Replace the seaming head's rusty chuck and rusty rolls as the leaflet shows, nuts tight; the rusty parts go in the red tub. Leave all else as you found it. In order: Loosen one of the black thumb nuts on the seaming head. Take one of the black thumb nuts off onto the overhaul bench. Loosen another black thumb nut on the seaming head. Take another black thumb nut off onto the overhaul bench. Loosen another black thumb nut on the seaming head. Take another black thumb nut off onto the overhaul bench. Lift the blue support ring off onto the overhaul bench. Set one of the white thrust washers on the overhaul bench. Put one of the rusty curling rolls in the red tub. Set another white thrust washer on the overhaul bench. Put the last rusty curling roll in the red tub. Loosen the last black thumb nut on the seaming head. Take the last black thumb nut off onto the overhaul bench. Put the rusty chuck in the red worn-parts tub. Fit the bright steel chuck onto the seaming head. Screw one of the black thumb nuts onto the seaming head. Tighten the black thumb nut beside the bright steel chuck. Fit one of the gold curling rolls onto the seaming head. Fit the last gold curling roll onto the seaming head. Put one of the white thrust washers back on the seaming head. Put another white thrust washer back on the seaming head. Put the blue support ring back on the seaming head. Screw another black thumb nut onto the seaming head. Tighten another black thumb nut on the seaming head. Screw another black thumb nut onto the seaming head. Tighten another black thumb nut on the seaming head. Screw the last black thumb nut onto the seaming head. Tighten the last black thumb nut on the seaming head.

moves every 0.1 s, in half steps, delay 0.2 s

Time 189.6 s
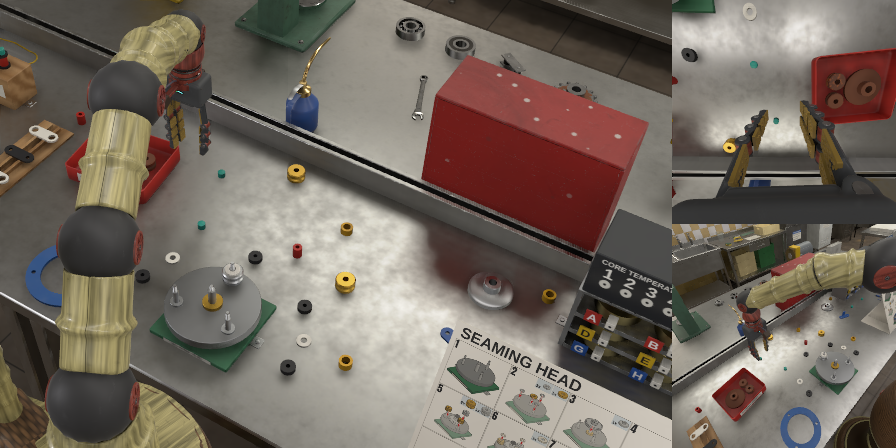C547 R448825607499600501410499544052e438716509

R621496444498504499500
R621496444
R621496444501502498500
R621496444501504498500
R621494444
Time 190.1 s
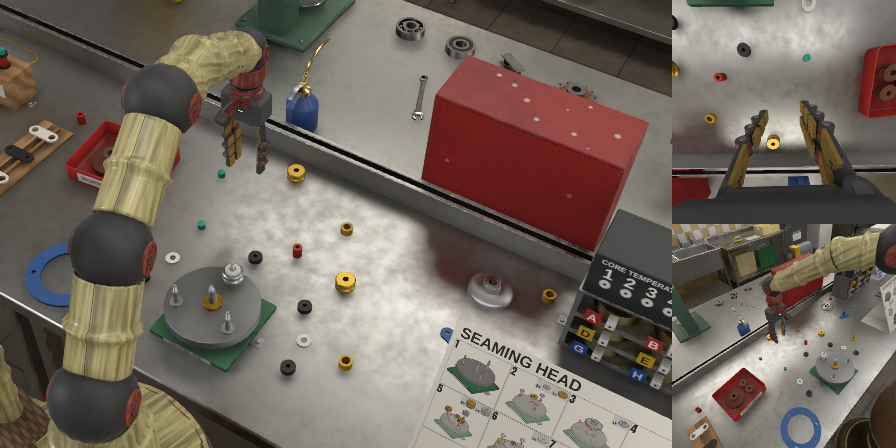C547 R479825594499600500411499546052e452712502

R621496444
R621498444498502499500
R621498444498504499500
R621496444
R621496444501504498500
